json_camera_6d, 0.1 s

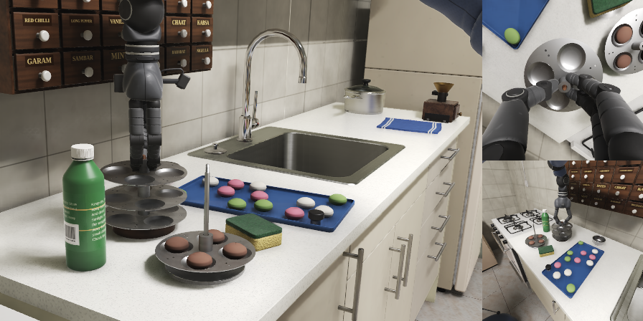R -180 -5 1026, -3 97 25, 25 25 -94, 10, tips 0 -17 175, 15 15 178, -15 16 177. Camera 1307, 4 -97 -25
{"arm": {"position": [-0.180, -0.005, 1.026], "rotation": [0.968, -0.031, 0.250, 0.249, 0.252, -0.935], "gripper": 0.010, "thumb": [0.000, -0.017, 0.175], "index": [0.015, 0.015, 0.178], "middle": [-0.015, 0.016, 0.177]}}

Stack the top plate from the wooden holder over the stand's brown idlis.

{"arm": {"position": [-0.177, -0.048, 1.014], "rotation": [0.968, -0.031, 0.249, 0.249, 0.253, -0.935], "gripper": 0.000, "thumb": [0.000, -0.008, 0.172], "index": [0.015, 0.007, 0.175], "middle": [-0.015, 0.009, 0.175]}}
